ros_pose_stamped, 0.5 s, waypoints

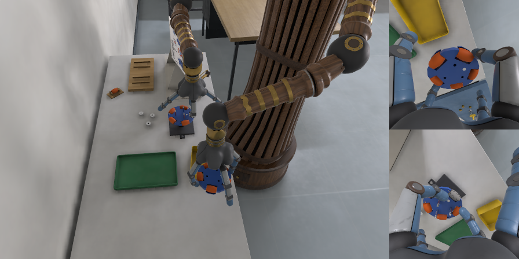R 599 -81 110, 0 0 -100, 65 76 0, 42, tips 0 -31 163, 145 0 158, 0 31 163, -146 0 158. L 820 244 146, 5 11 -99, -92 39 -1, 115, tips 0 68 179, 115 0 177, 1 -67 178, -116 0 177. Base. Camera 1257 544 991, -49 -45 -75, -69 72 2
right_pose: {position: {x: 0.5993, y: -0.0814, z: 0.1105}, orientation: {x: 0.347, y: 0.938, z: -0.001, w: 0.000}}
right_gripper: {position: 0.0423}
right_thumb: {thumb_x: 0.0000, thumb_y: -0.0311, thumb_z: 0.1626}
right_index: {index_x: 0.1453, index_y: -0.0002, index_z: 0.1579}
right_middle: {middle_x: -0.0001, middle_y: 0.0308, middle_z: 0.1630}
right_ring: {ring_x: -0.1459, ring_y: 0.0003, ring_z: 0.1575}
left_pose: {position: {x: 0.8202, y: 0.2443, z: 0.1463}, orientation: {x: -0.553, y: 0.831, z: 0.031, w: 0.052}}
left_gripper: {position: 0.1153}
left_thumb: {thumb_x: 0.0000, thumb_y: 0.0676, thumb_z: 0.1787}
left_index: {index_x: 0.1149, index_y: 0.0000, index_z: 0.1768}
left_middle: {middle_x: 0.0007, middle_y: -0.0673, middle_z: 0.1784}
left_ring: {ring_x: -0.1162, ring_y: 0.0000, ring_z: 0.1773}
base: {forward: 0.0000, left: 0.0000, turn_left: 0.000}

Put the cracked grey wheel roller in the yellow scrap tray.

right_pose: {position: {x: 0.5994, y: -0.0818, z: 0.0773}, orientation: {x: 0.347, y: 0.938, z: -0.001, w: 0.000}}
right_gripper: {position: 0.0424}
right_thumb: {thumb_x: 0.0000, thumb_y: -0.0310, thumb_z: 0.1626}
right_index: {index_x: 0.1456, index_y: -0.0002, index_z: 0.1576}
right_middle: {middle_x: 0.0000, middle_y: 0.0310, middle_z: 0.1628}
right_ring: {ring_x: -0.1455, ring_y: 0.0003, ring_z: 0.1579}
left_pose: {position: {x: 0.8202, y: 0.2443, z: 0.1475}, orientation: {x: -0.554, y: 0.831, z: 0.030, w: 0.052}}
left_gripper: {position: 0.1007}
left_thumb: {thumb_x: 0.0000, thumb_y: 0.0294, thumb_z: 0.1676}
left_index: {index_x: 0.1150, index_y: 0.0000, index_z: 0.1767}
left_middle: {middle_x: -0.0003, middle_y: -0.0128, middle_z: 0.1585}
left_ring: {ring_x: -0.1165, ring_y: 0.0000, ring_z: 0.1766}
base: {forward: 0.0002, left: 0.0001, turn_left: 0.000}
